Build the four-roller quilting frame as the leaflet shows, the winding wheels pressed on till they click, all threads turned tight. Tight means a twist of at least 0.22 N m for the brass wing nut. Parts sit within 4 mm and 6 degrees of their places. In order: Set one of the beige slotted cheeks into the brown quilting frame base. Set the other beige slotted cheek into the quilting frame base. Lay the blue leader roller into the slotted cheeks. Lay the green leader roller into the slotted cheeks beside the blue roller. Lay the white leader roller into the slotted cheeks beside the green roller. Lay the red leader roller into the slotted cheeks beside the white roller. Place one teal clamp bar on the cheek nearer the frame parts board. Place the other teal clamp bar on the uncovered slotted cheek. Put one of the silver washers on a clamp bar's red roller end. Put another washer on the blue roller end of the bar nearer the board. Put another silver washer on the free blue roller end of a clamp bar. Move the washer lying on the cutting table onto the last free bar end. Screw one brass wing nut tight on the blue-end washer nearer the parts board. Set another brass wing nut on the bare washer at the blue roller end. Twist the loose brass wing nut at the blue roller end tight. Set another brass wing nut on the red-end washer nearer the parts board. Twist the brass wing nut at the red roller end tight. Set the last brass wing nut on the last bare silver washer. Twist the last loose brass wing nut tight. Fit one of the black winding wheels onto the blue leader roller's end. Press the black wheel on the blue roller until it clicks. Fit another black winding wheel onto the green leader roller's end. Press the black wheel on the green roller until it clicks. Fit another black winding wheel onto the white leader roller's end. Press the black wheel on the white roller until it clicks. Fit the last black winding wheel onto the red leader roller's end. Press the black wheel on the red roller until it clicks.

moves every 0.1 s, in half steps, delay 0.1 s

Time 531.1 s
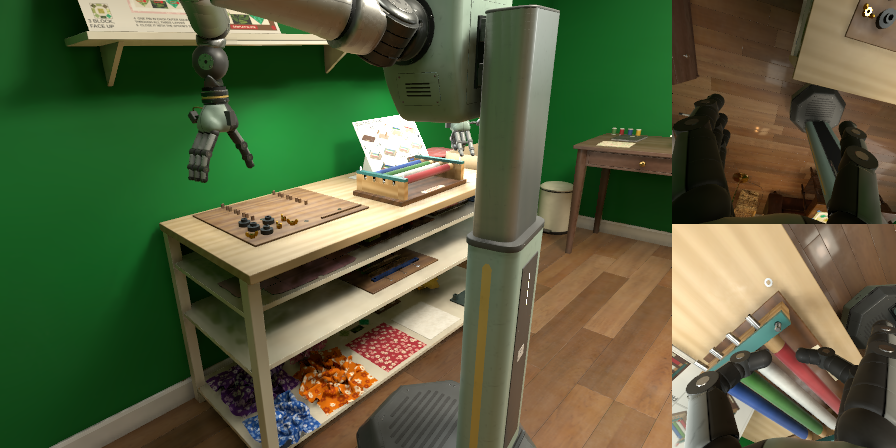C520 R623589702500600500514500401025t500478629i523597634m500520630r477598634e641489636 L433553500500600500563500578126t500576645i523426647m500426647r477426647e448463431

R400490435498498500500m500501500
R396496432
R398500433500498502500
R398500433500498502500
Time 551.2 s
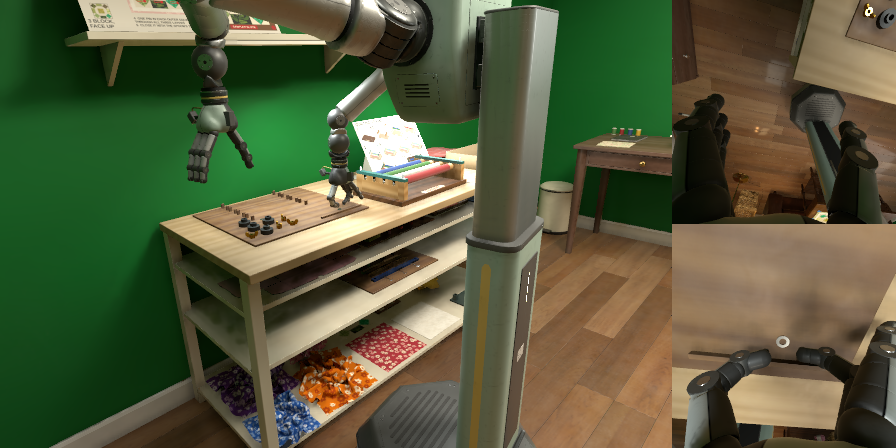C520 R500621631500600501560500580026t500477629i523601631m500521631r477602629e557499637 L432553499500600500563500578126t500576645i523426647m500426647r477426647e448463430

hold
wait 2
R502500500
R502504500
R502508498
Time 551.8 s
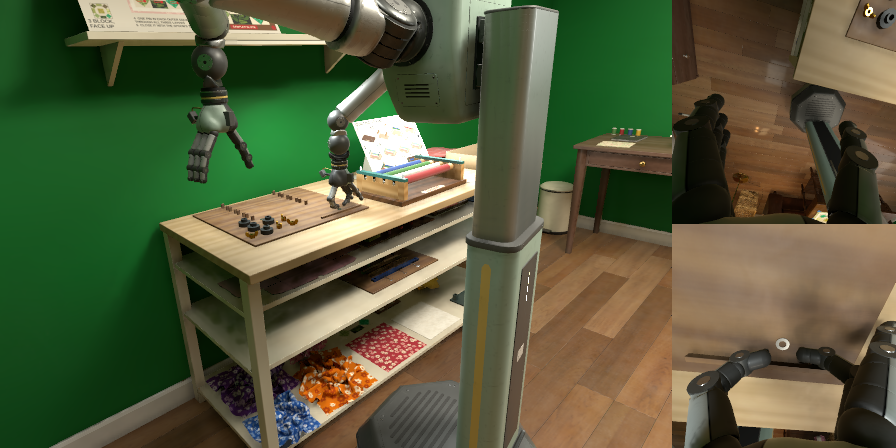C520 R500622631500600501560500580026t500477629i523601631m500521631r477602629e556500636 L432553499500600500563500578126t500576645i523426647m500426647r477426647e448463430

R502508498
R502508500
R504508501
R504508501i500502498
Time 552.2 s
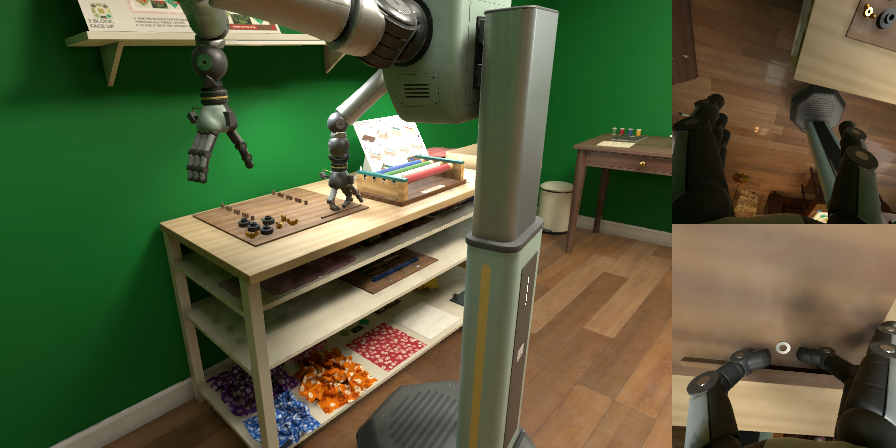C520 R500624631500600501560500580026t500477629i523601631m500521631r477602629e556501636 L432553499500600500563500578126t500576645i523426647m500426647r477426647e448463430

R502498500
Ri500502498
hold
hold
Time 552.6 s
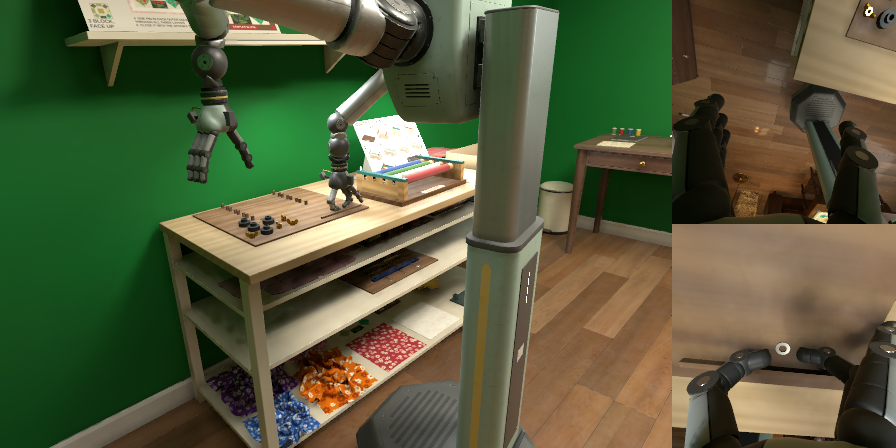C520 R500625631500600501560500580026t500477629i523601631m500521631r477602629e556502636 L432553499500600500563500578126t500576645i523426647m500426647r477426647e448463430

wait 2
Ri500503497
R504502499
Rt500503500m500497500
Rt500505500i500502498m500495500
hold
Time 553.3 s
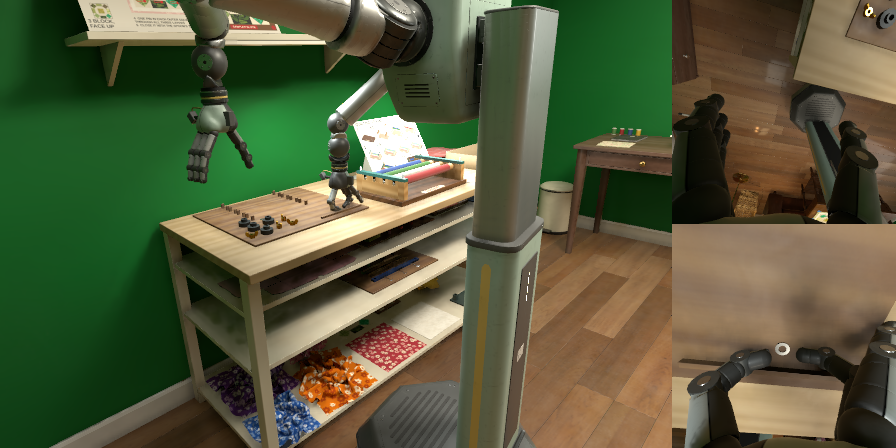C520 R500625631500600501560499580024t500478629i523601631m500520630r477602629e556502636 L432553499500600500563500578126t500576645i523426647m500426647r477426647e448463430

R502500500t500504500m500495500
Rt500503500m500495500
Rt500503500m500495500
Rt500503500m500495500
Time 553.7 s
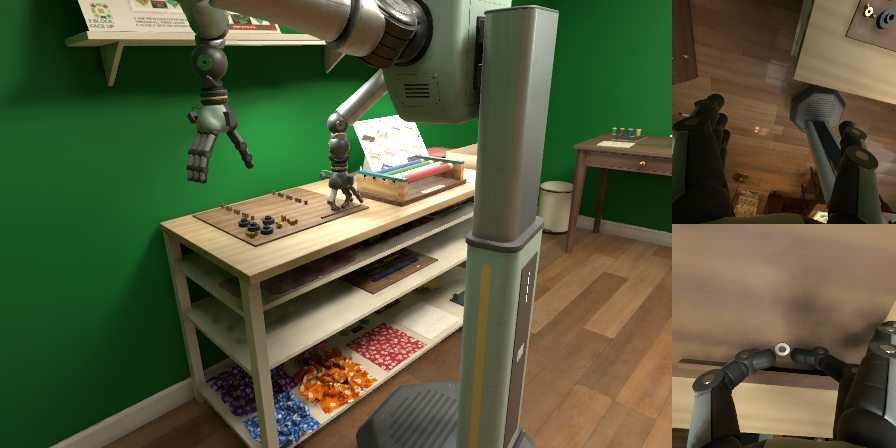C520 R500625631500600501560499580014t500482629i523601631m500514630r477602629e556502636 L432553499500600500563500578126t500576645i523426647m500426647r477426647e448463430

Rt500504500m500495500
Rt500504500m500495500
Rt500501499i500501499m500497499r500499501
Rt500502497i500498501m500495496r500494505
Ri500495504
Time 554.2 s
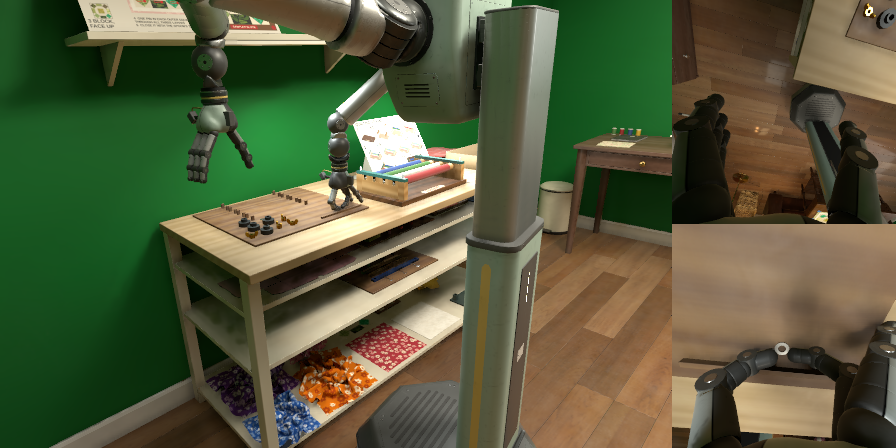C520 R500624631500600501560500580010t500484630i523600631m500511631r477602629e556502636 L432553499500600500563500578126t500576645i523426647m500426647r477426647e448463430

R502500498t500504498i500494505m500494497r500494505
Rt500505498i500494505r500494505
Ri500494505r500493505
hold
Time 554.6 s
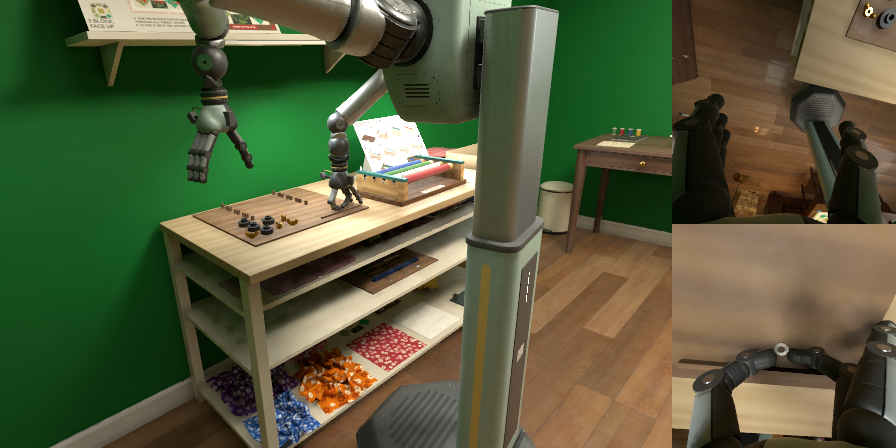C520 R500624631500600501560499580010t500484629i523598633m500511631r477596635e556502636 L432553499500600500563500578126t500576645i523426647m500426647r477426647e448463430

hold
R500496498i500494505r500493504
R501492496
R501480496
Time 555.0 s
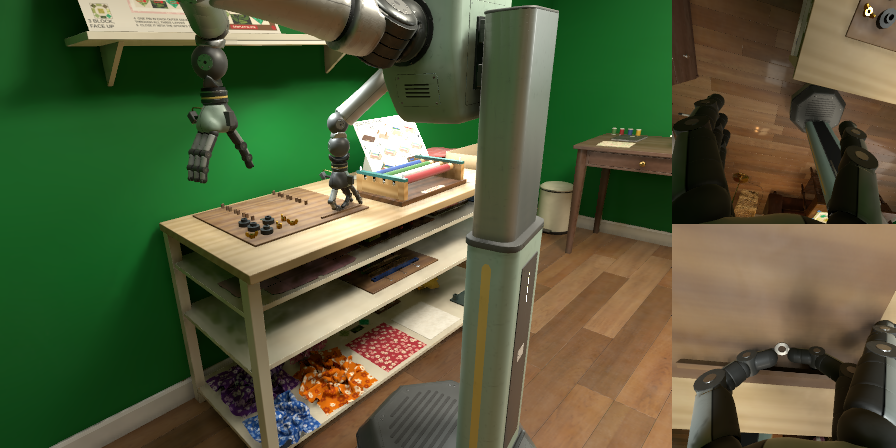C520 R500624632500600502560498580010t500484629i523597634m500511631r477593636e556501636 L432553499500600500563500578126t500576645i523426647m500426647r477426647e448463430

R500462498t500504498m500493496r500493504
R503436505r500494504
R508414512498502500500i500499501r500495503
R512402527498506500500
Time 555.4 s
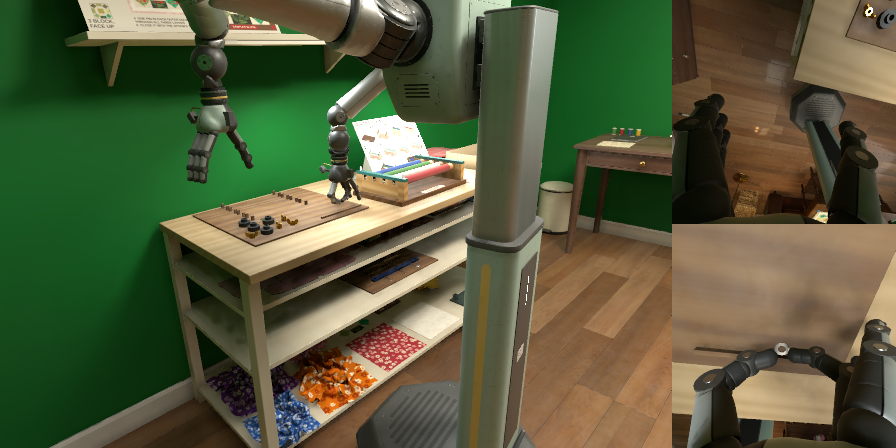C520 R500616632500600501560499580010t500484629i523592638m500511631r477586641e558496638 L432554499500600500563500578126t500576645i523426647m500426647r477426647e448463430

R520398539498508500500
R525404553500510500500
R531426564500512500500
R537450582498516500500
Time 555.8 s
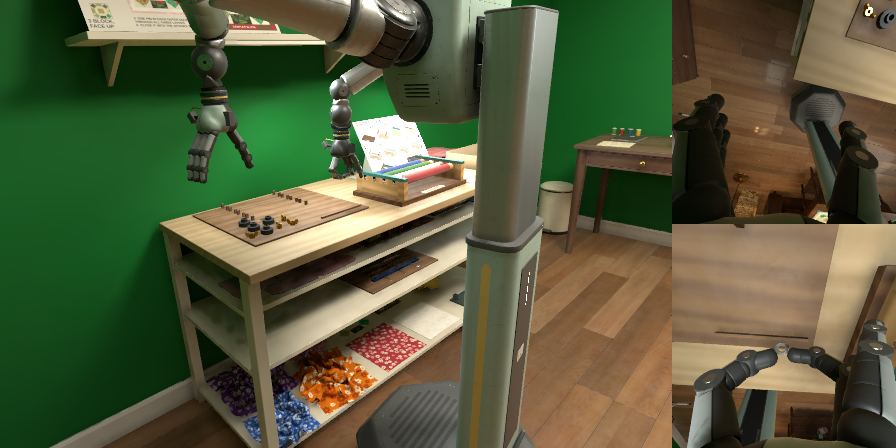C520 R504595640500600501564500577010t500484629i523591639m500511631r477583642e567483643 L432553499500600500563500578126t500576645i523426647m500426647r477426647e448463430

R543474593498518498500
R547490602498520498500
R550494607500520500500
R551496603500520500500
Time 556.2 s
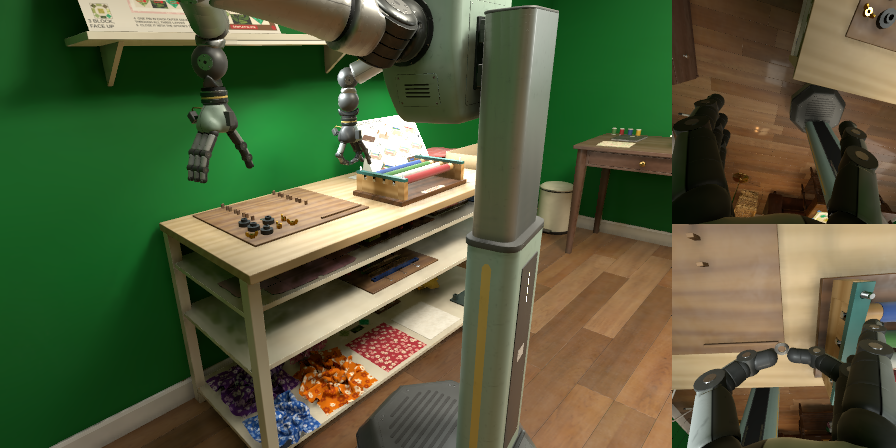C520 R512588659500600499574500567010t500484629i523590639m500511631r477583642e576480645 L432553499500600500563500578126t500576645i523426647m500426647r477426647e448463430

R543496591500518500500
R534496569500514500500
R523498546502510500500
R510502521
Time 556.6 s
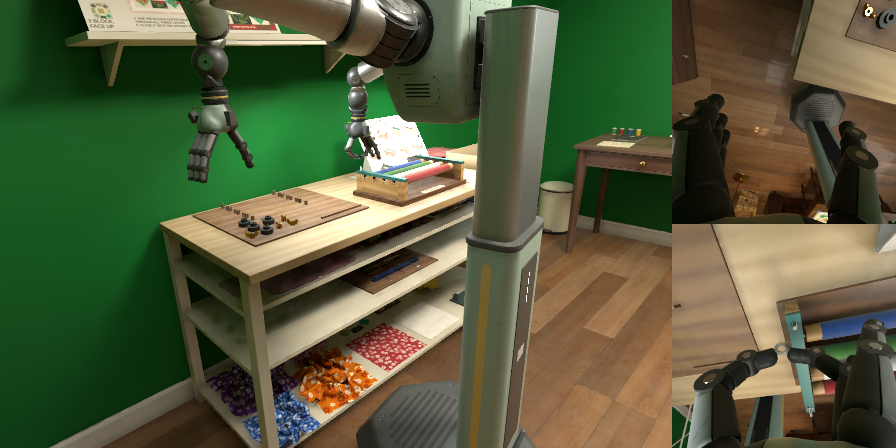C520 R521587679500600498582501557010t500484629i523590639m500511631r477583642e579482646 L433553499500600500563500578126t500576645i523426647m500426647r477426647e448463430

R503506503
R502504498
hold
hold
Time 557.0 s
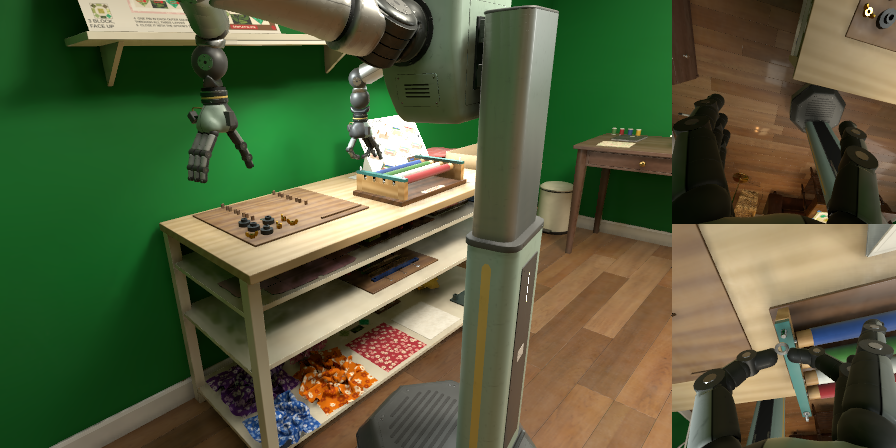C520 R522589682500600499583501555010t500484629i523590639m500511631r477583642e579483646 L432553499500600500563500578126t500576645i523426647m500426647r477426647e448463430

hold
hold
hold
R501498496
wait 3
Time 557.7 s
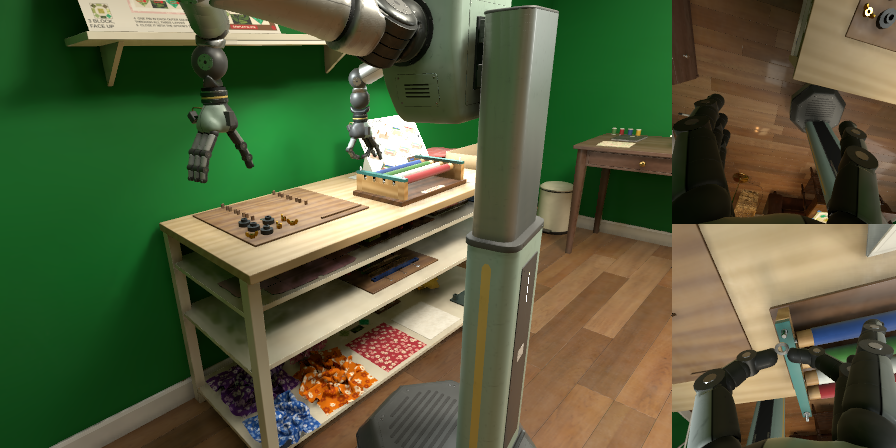C520 R522589682500600500583500555010t500484629i523590639m500511631r477583642e579483646 L432553499500600500563500578126t500576645i523426647m500426647r477426647e448463430

R503506497
R505516497
R507526497
R505528497
R505522497
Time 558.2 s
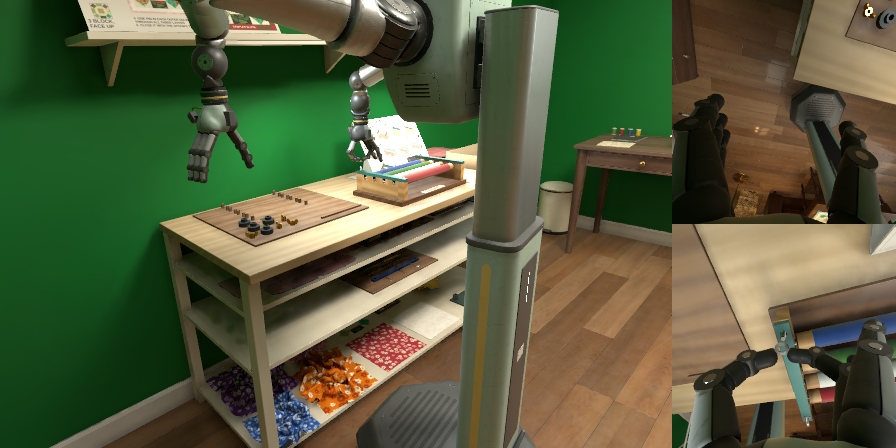C520 R523592682500600499583500555010t500484629i523590639m500511631r477583642e579485646 L432553499500600500563500578126t500576645i523426647m500426647r477426647e448463430

R503514497
R502506498
hold
hold
